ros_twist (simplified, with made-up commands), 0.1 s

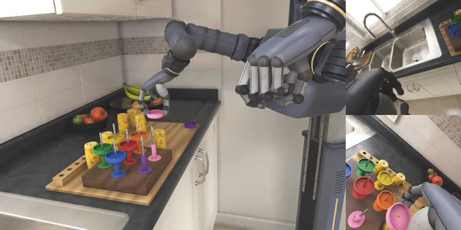R 533 -44 182, -1 0 -100, 82 -58 0, 49, tips 15 13 124, 24 78 125, 7 77 125, -10 42 56, -22 42 51. L 440 441 307, 0 0 -100, -99 17 0, 6, tips 17 -32 106, 18 -63 108, 7 -43 74, -10 -40 66, -22 -39 60. Base. Camera 684 791 437, -23 -92 -31, -96 26 -6

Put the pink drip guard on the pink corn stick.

right_twist: {linear: {x: 0.071, y: 0.164, z: 0.066}, angular: {x: 0.03, y: 0.02, z: 0.07}}
right_gripper: {position: 0.034}
right_thumb: {thumb_x: 0.000, thumb_y: 0.000, thumb_z: 0.000}
right_index: {index_x: 0.000, index_y: 0.000, index_z: 0.000}
right_middle: {middle_x: 0.000, middle_y: 0.000, middle_z: 0.000}
right_ring: {ring_x: 0.000, ring_y: 0.000, ring_z: 0.000}
right_little: {little_x: 0.000, little_y: 0.000, little_z: 0.000}
left_twist: {linear: {x: 0.000, y: 0.000, z: 0.000}, angular: {x: 0.00, y: 0.00, z: 0.00}}
left_gripper: {position: 0.006}
left_thumb: {thumb_x: 0.000, thumb_y: 0.000, thumb_z: 0.000}
left_index: {index_x: 0.000, index_y: 0.000, index_z: 0.000}
left_middle: {middle_x: 0.000, middle_y: 0.000, middle_z: 0.000}
left_ring: {ring_x: 0.000, ring_y: 0.000, ring_z: 0.000}
left_little: {little_x: 0.000, little_y: 0.000, little_z: 0.000}
cmd_vel: {linear: {x: 0.000, y: 0.000}, angular: {z: 0.00}}
